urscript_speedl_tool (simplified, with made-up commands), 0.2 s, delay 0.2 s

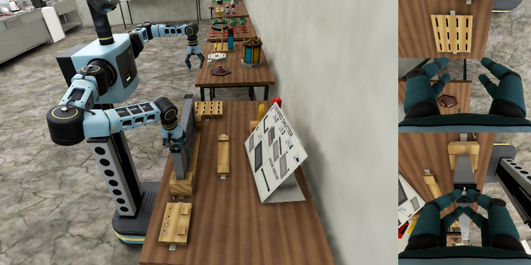R -144 628 791, 2 95 31, -100 0 9, 6, tips 19 -12 132, 19 10 131, -19 5 131, -19 -9 131. L -66 563 1502, 1 100 1, -100 1 8, 57, tips 18 36 131, 19 -37 131, -19 -36 131, -19 36 131. Base. Camera 892, -4 59 81, 100 8 0

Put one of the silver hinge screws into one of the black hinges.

right: speedl(in_tool([0.000, 0.000, 0.000, 0.00, 0.00, 0.00]), a=5)
right: rq_move(228)
right: set_thumb([0.000, -0.027, 0.002])
right: set_index([0.000, 0.025, 0.000])
right: set_middle([0.000, 0.021, 0.000])
right: set_ring([0.000, -0.027, 0.001])
left: speedl(in_tool([0.000, 0.000, 0.000, 0.00, 0.00, 0.00]), a=5)
left: rq_move(125)
left: set_thumb([0.000, 0.000, 0.000])
left: set_index([0.000, 0.000, 0.000])
left: set_middle([0.000, 0.000, 0.000])
left: set_ring([0.000, 0.000, 0.000])
set_base([0.000, 0.000, 0.00])
